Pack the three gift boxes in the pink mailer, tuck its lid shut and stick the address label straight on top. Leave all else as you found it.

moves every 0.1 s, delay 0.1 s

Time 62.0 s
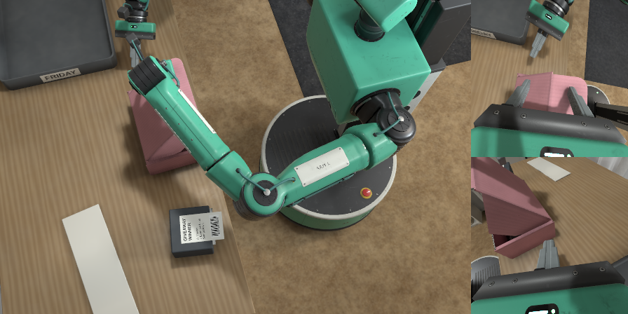C567 R425800446498561421400497500000e487784557 L448774426491582557596492527074e517755331

R483507481502483499500
R484510478502483500500
R486514475502482500500
R489515472502483499500
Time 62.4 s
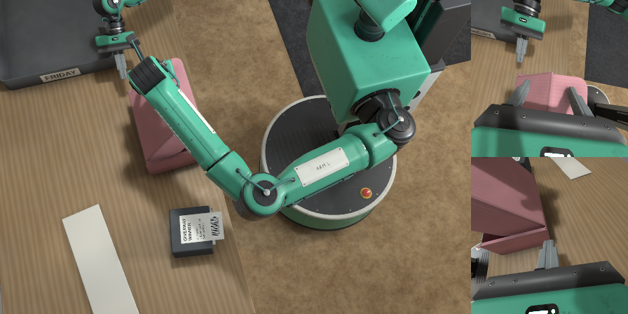C567 R417804437520563425404499473000e476786538 L448774426491582557596492527074e517755331

R494516472502485499500
R498514476502488500500
R505511482501492501500
R510508487500496501500 L501502499
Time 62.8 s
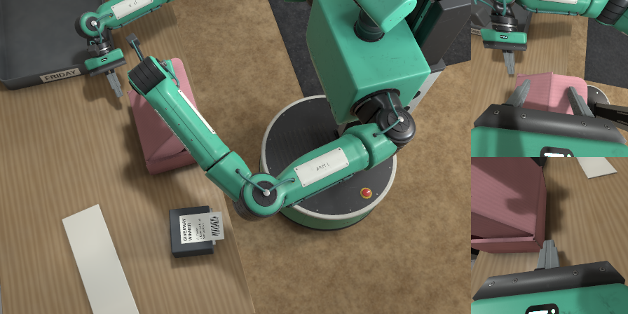C567 R416811426534564431410500456000e472787521 L448774426491581557596492527074e517755331

R513506492 L503509500
R513505493 L504517500499500502496
R508503496 L504519500498500507500
L504518500496500513495
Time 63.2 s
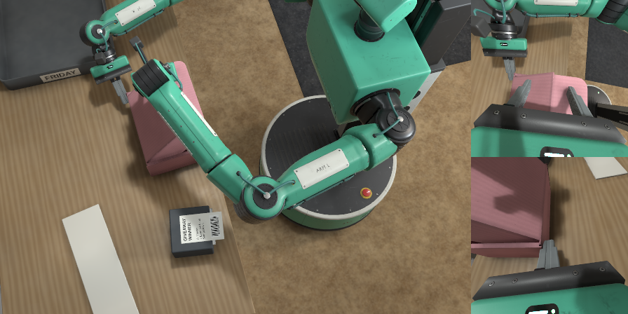C567 R420813424534564431411499455000e472789522 L450779427488582556596496527071e518757329

L503517499495499517500
L502516499495499519492
L501515499494500520500
L500514499494500519493e508496490
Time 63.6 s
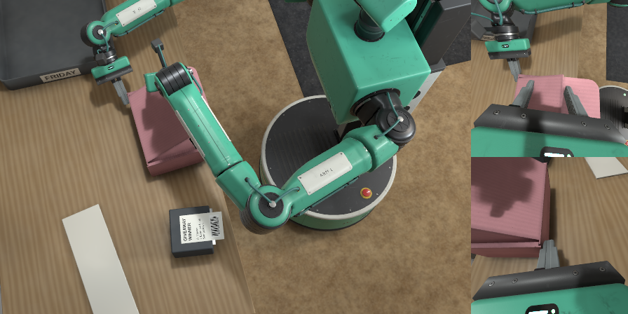C567 R420813424534564431411500455000e472789522 L452786427467580551594522526059e522757323

L500515498495499518500
L503515499495500517497
L504518499495500516500
L505520500496499514500
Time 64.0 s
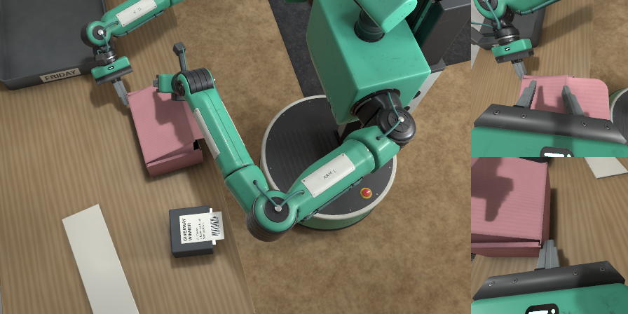C567 R420813424534564431410499455000e472789522 L454792428449573546586545524051e525756320

L505520501497499511500
L505517501498500508500
L502510500
hold
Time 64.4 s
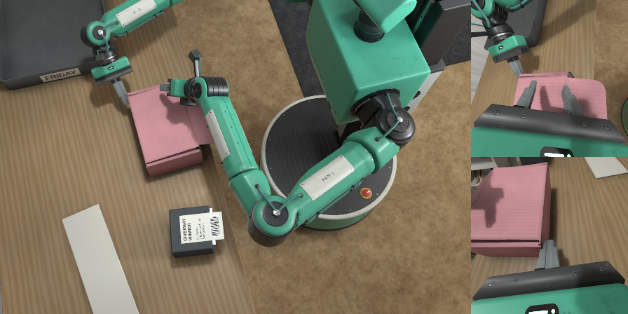C567 R420813424534564431411500455000e472789522 L456799428442569544581554523051e525760319

hold
L499492499
R503499499 L498485498499499502503
R501499495500498500500 L497480498
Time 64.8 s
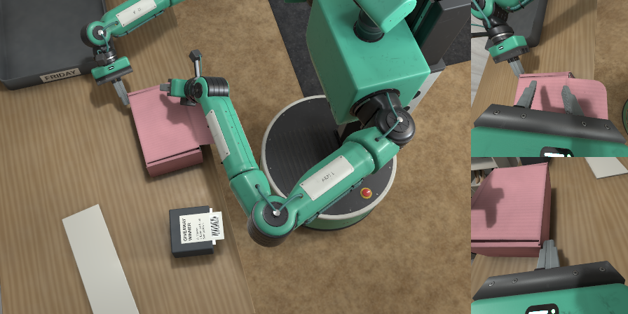C567 R420813423534564431411500455000e472789522 L455797428441568543580555523053e525758319

R499499491500497500500 L497479499500500500507
R501499490500497500500 L496476498e501486503
R504499492500497500500 L495475497500500501505
R504499496 L496476498500500501500
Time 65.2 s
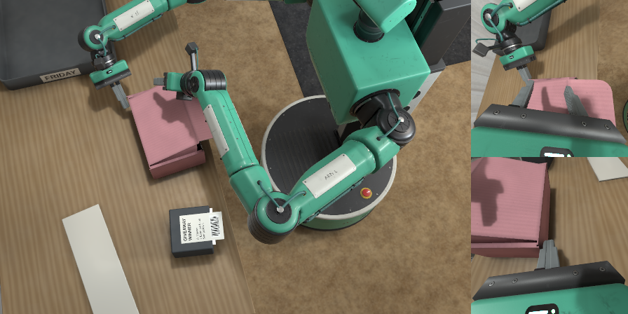C567 R421813420538564433413500451000e471788517 L453787427441568543580555523065e526753319

L497480499
R501499500 L498488500
hold
hold
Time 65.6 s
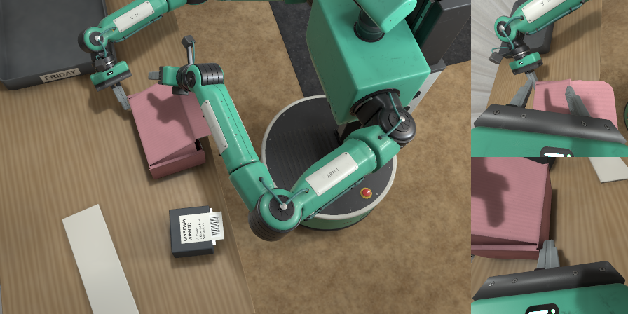C567 R421813420538564433413500451000e471788516 L452782427441568543580555523065e526751320

hold
R499498499501499500500 L512496503501499496505
R497497499500497500500 L523493507503499492514
R498493498 L533493512504499489500
R501490497500499500500 L539496515504498487511
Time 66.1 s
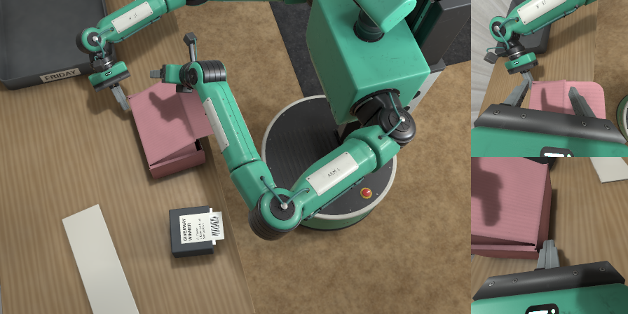C567 R420813419540564434414500448000e471787513 L458780429446571544584548525079e526749320

R503491498 L545500517504498486500e499494504
R504496500 L548504519505499485511e499495504
R504499502 L549506519505499485500
R504499502 L548506519504498486509
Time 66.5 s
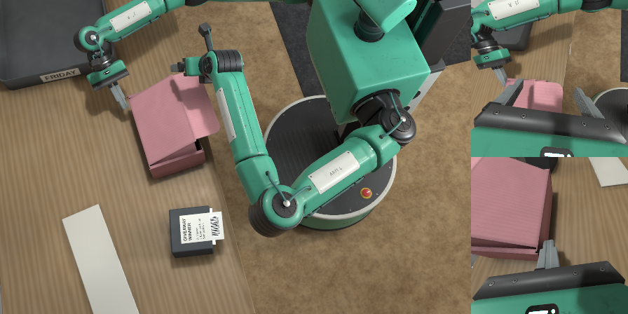C567 R421810419540564434415500448000e470787514 L477781437460578548591528530101e526746322

R503499501 L544508517504498487500
L537510514504499488500
L524516509503499490500
L512520504502499492500
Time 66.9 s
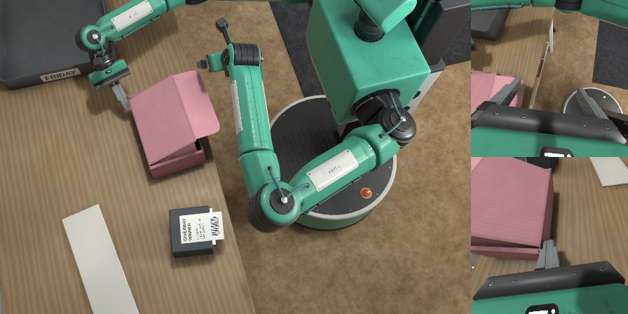C567 R421810419540564434415500448000e471787515 L494785443474581552594509534110e524748324

L503522501502500494500
L498519499502500496500
L493513496501500498500
L489507495e501506496
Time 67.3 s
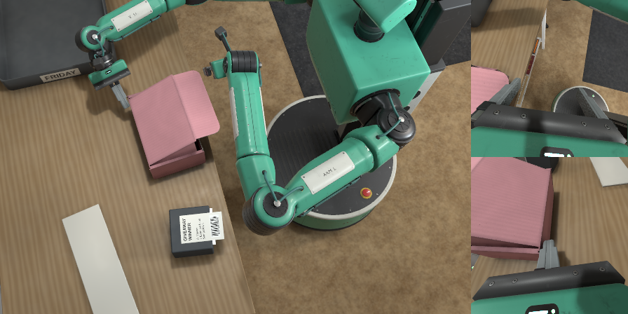C567 R421811419540564434415500448000e471787515 L495794444480582554594500535110e523755323

L487507495
L488509495
L487510495
L486508494
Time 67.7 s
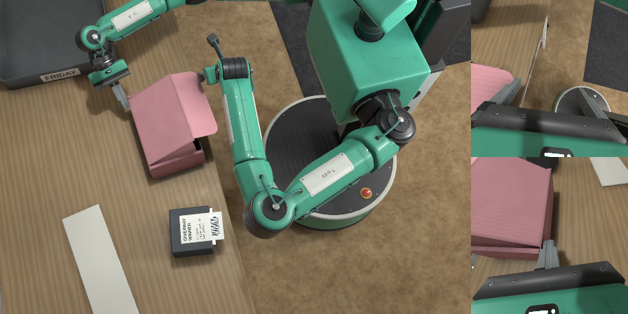C567 R421810419540564434414500448000e471787515 L490798442480582554594500534109e523758322

L485508494
L485507494
L484505494
L485504494
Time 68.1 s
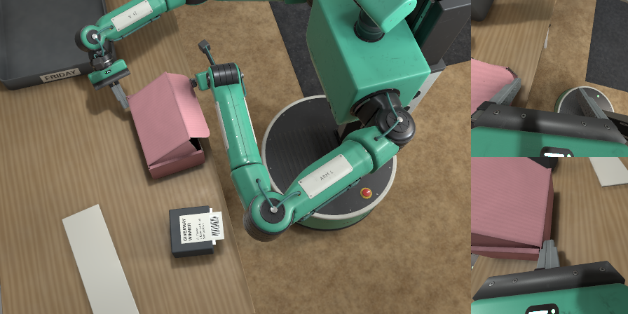C567 R421810419540564434414500448000e471787515 L483801440481582554594500534110e523761321

L484504494
L484503493
L485501493
L486500494
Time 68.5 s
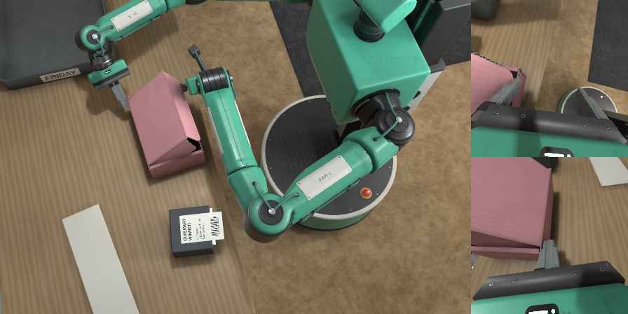C567 R421810419540564434414500448000e471787515 L477803437481582554594500534110e523763321

L491500496
hold
hold
hold
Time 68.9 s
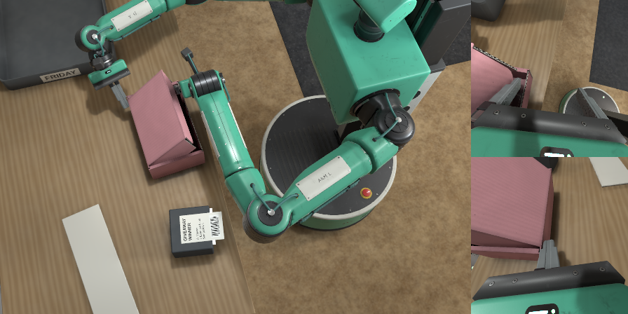C567 R421810419540564434414500448000e471787515 L474803436481582554594500534110e522764321

L508495503
L515492506500499500500
L519488507
L519486507
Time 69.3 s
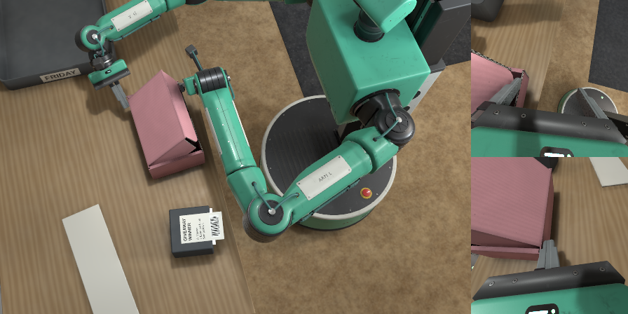C567 R421810419540564434414500448000e471787515 L479801438480582554594500535110e523761321

L518484506e501487502
L518483506
L516480506
L512477504
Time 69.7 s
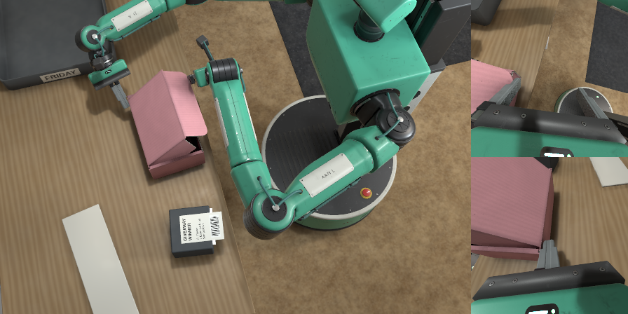C567 R421810419540564434415500448000e471787515 L485793441480582554594500535110e523755322

L508472503
L505468501500500501492
L496467497499500503500
L487471492498500506483
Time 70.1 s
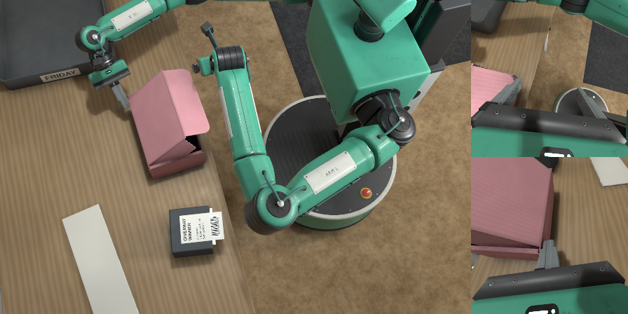C567 R421810419540564434415500448000e471787515 L486781441478582553594502535102e524749323

L477479487497500509500
L469487484496500510495
L467494484497500508500
L468499484498500507495e501503498
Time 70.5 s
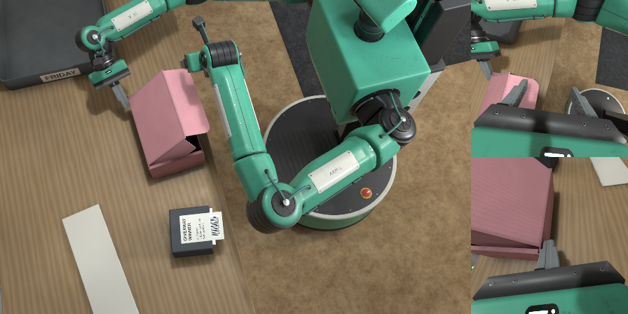C567 R421810419540564434415500448000e471787515 L474775435468581550593515535084e525747322

L469502484498500506500
L470502485498500505497
L474502488498500504500
L480501491499499503500
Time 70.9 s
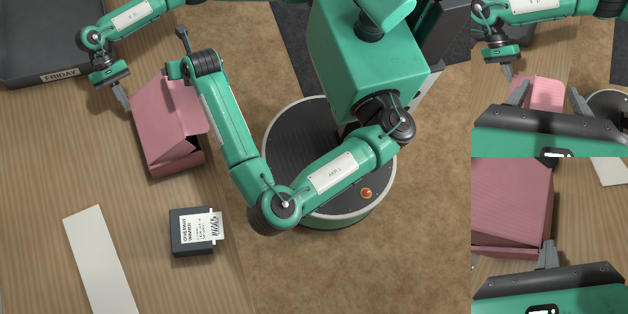C567 R421810419540564434415500448000e471787515 L461776428463580547591523534076e525749322

L490500495
L498499498500500501500
hold
hold
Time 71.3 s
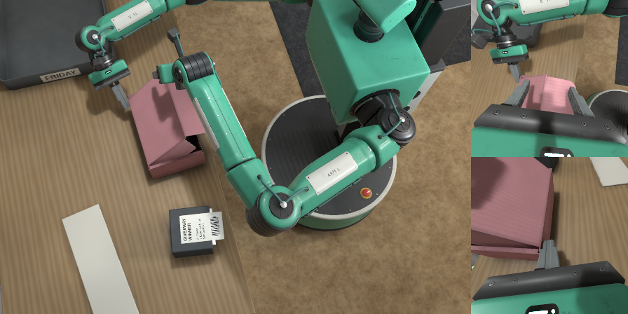C567 R421810419540564434415500448000e471787515 L458776427461579547591524534076e525749322

L498505498501500497504
L495511496502500495506
L493514496502500495500
L494514496501500496494
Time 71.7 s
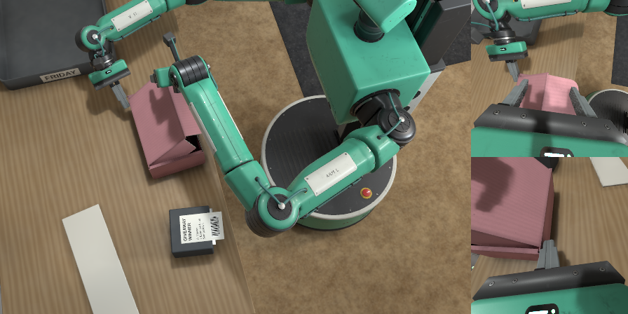C567 R421811419540564434415500448000e471787515 L456780426466580549592518534082e524753322

L497514498499500502500
L498513499497500508490
L498513498496500511500
L496513498496500512488
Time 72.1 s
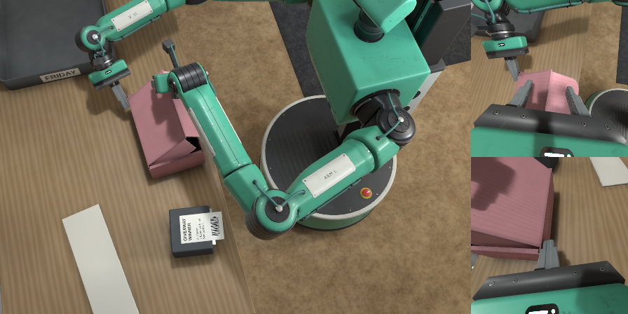C567 R421810419540564434415500448000e471787515 L454786425459579546590527533066e525755321

L494513497496500512500
L493510497496500512500e501500499
L495506497497500508500
hold
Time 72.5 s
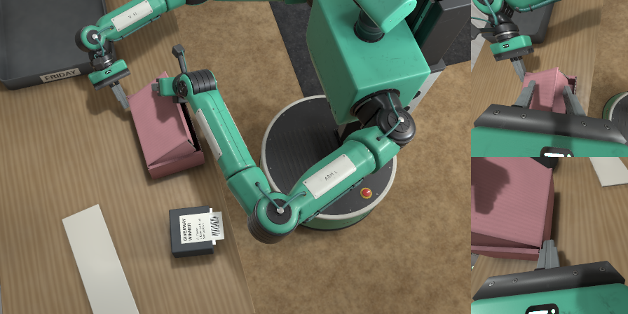C567 R421810419540564434414500448000e471787515 L452790424448574543585542531055e526755319

hold
L499500499
L499501499499499501496
L501506500498500503500
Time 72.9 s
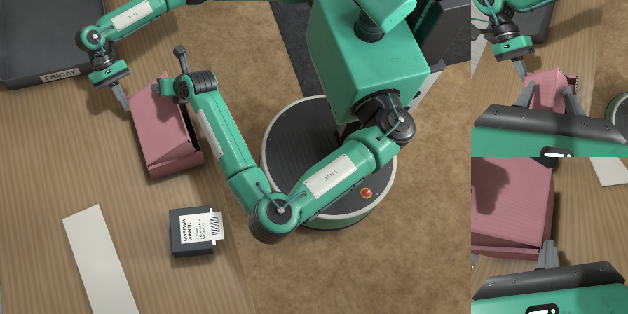C567 R421810419540564434414500448000e471787515 L452790424448574542585542532051e526755319

L503511500497501506500
L505514501497500508500
L505515501497500508500
L505514501498500507500
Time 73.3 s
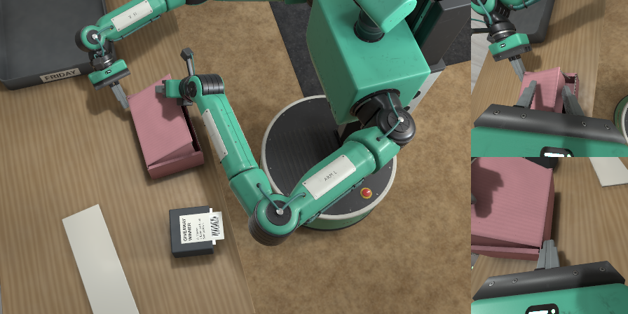C567 R421810419540564434414500448000e471787515 L454796425441570540581551529051e526757318

L504512501498500505500
L503508500499499503500
hold
hold
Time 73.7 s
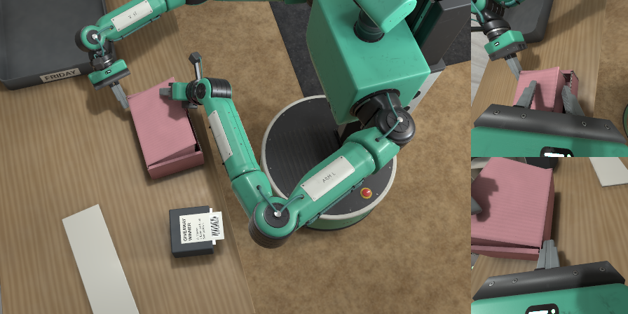C567 R421810419540564434414500448000e471787515 L455799425438568539579555529051e526760318

hold
L506502499500500498520
R501498500 L512505500501500495529
R494494503 L514507501503500491500
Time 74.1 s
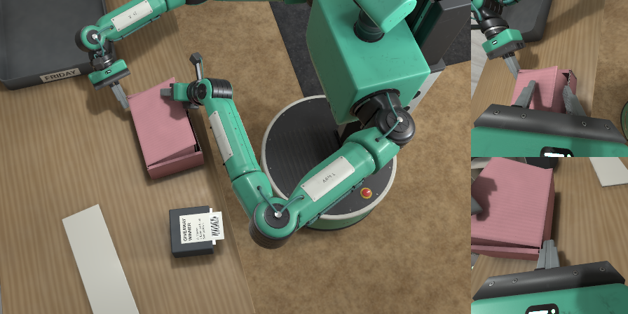C567 R421810419540564434414500448000e471787514 L458801425441570540580552529077e526760317

R486488507 L513508503504500488500
R483482514 L510510503505500486500
R484477521 L508512502505501486500e499506500
R488471530500502500500 L506512502504500490500
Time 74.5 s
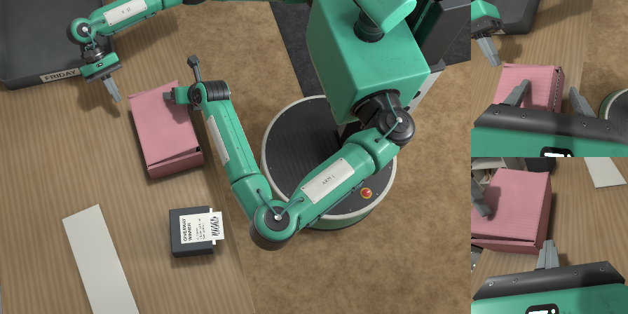C567 R414803425540564434415500448000e470782512 L462805426455577545589533532080e526762317

R493468537500504500500 L504512501502500494500
R502472541500509500500 L503511501
R510479539501514500500e515497558 L502508501
R516486535500517500500 L502505501500500499500
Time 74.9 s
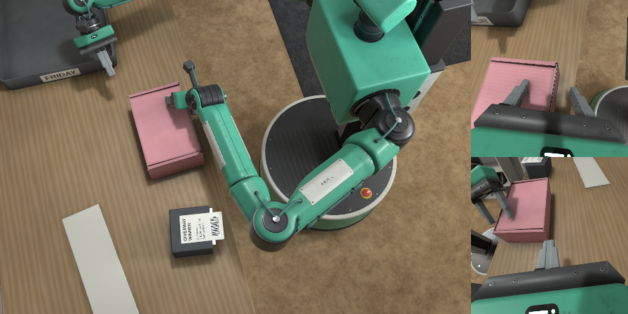C567 R414792441531564430408500460000e473778530 L462809426458578547590529532080e526764317

R518489530500518500500
R519492528500519500500
R519493526500518500500
R516494523499515500500
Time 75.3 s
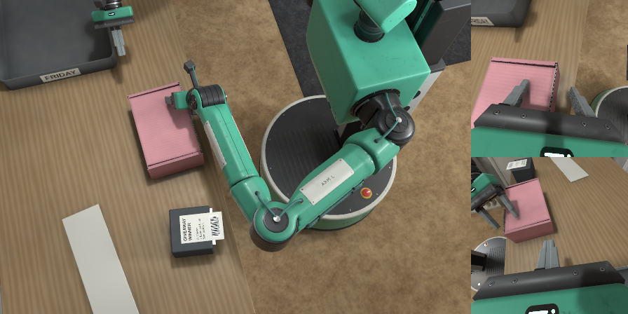C567 R421789454510565424401500486000e484778554 L462809426458578546590529532081e526765317

R512495517499511500500
R507497510500506500500
hold
hold
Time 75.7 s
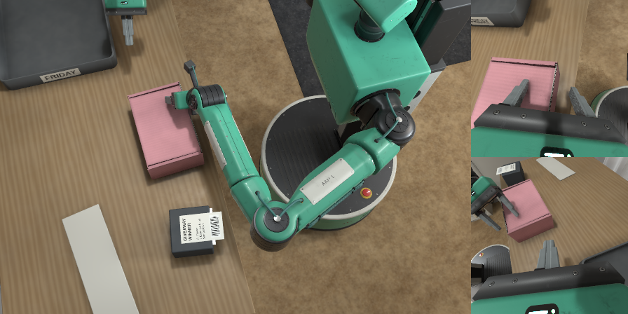C567 R424787459502564423400500497000e489778562 L462809426458578546590529532080e526765317

R501499499
L502502500
L502493500499500499500
L502481498497500500500
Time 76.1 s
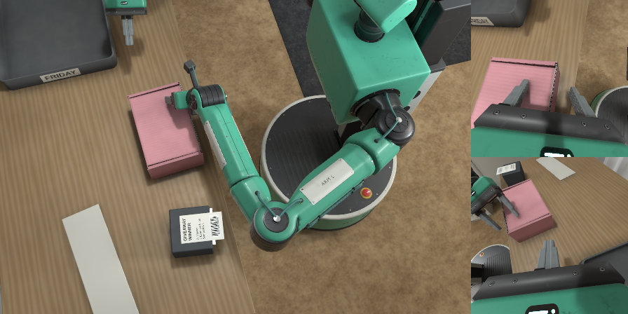C567 R424788459502564423400500497000e489778562 L463808426458579546590529532080e526764317

L504469491495499502500
L507467482494499503494
L513477467492499503500e519480483
L517488454491499504496e529487472
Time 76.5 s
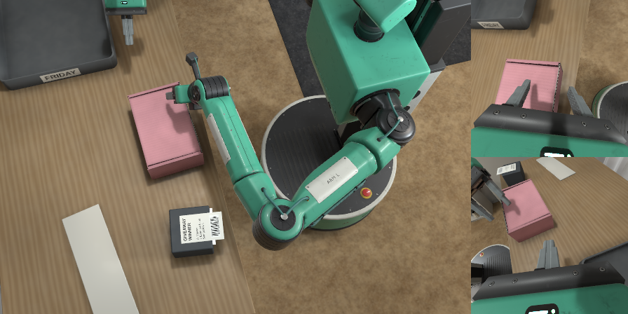C567 R424787459502564423400500497000e489778562 L465797419455581538589535530074e531755314

L520496448491499505500e534492470
L521500448491499504496
L521500448491499504500
L521501448492499504495
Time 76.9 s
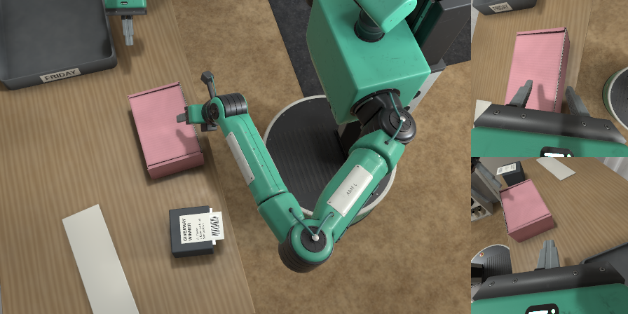C567 R424787459502564423400500497000e489778562 L474796397449582527585545526066e547753300

L521501447491499504500
L520501448491499504496e544504476
L520501448491499504500e547504478
L520500448491499504496e548508480
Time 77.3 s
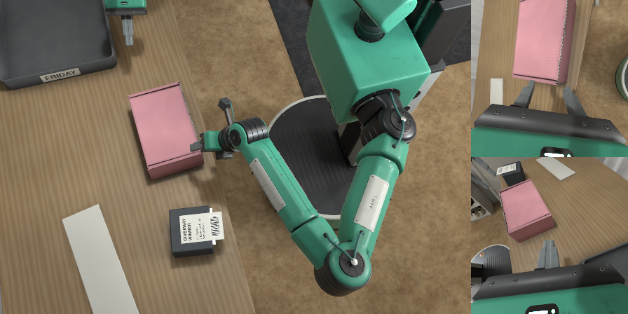C567 R424787459502564423400500497000e489778562 L482797374443581516582553521057e567755289

L521500447491499504500e550510483
L521500448491499504495
L521501448491498504500
L520501449492498504496
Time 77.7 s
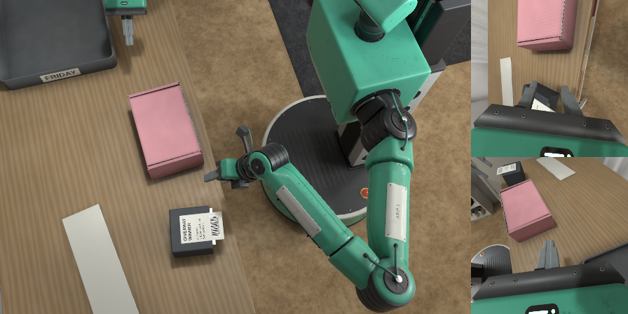C567 R424787459502564423400500497000e489778562 L491797351438579504578561515048e590761282

L519500451492499504500
L518499453492499504500
L515499464493499503500
L510500476495499502500
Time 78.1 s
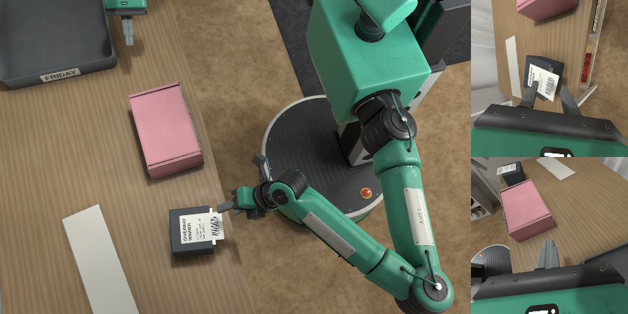C567 R424787459502564423400500497000e489778562 L499797332434575495575566509044e611768281

L505500488
hold
L501499500
hold
L500500500
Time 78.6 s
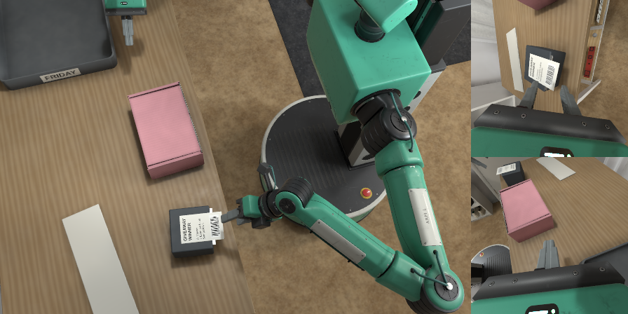C567 R424788459502564423400500497000e489778562 L500797329434574493574567508044e614769282

L497507500
L494516501
L491521501
L489522500500499500500
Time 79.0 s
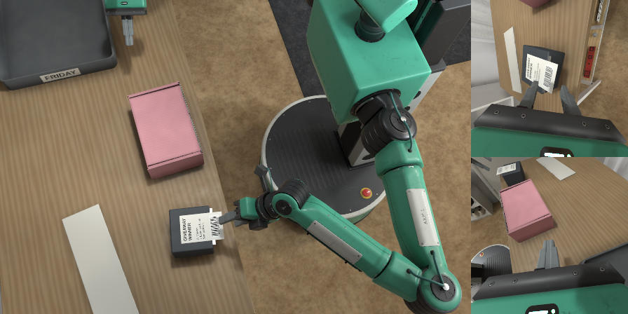C567 R424787459502564423400500497000e489778562 L497803329434575493574567508044e612770281

L488518500
L489512500
L489507500e487496500
L488504499500500501497
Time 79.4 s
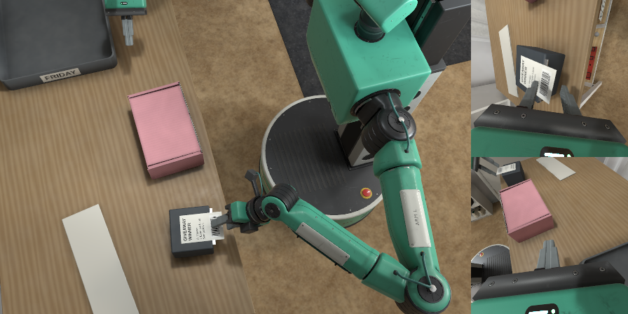C567 R424788459502564423400500497000e489778562 L492810328434575493574567508044e606769281

L491498499
L494494500
L498489500
L500487500500500500486
